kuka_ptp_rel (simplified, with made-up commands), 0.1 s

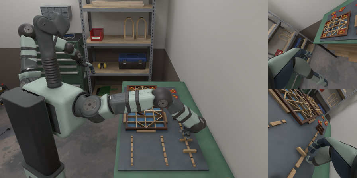R joints 125 57 -28 66 -44 -34 -63, 438 -562 50, 0 0 -100, 87 50 0, 16, tips 12 25 104, 20 54 105, 5 54 105, -8 33 55. L joints 161 24 27 124 35 -4 -6, 482 183 253, 0 0 -100, -100 0 0, 81, tips 13 10 103, 18 -89 104, 3 -89 105, -11 -90 102. Torso joints 710. Base. Camera -457 -706 834, 76 43 -48, 49 -87 1

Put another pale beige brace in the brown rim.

R: PTP_REL {A1 -1.10, A2 0.38, A3 0.84, A4 -0.45, A5 0.02, A6 0.17, A7 -0.23}
R: GRIP(16.2)
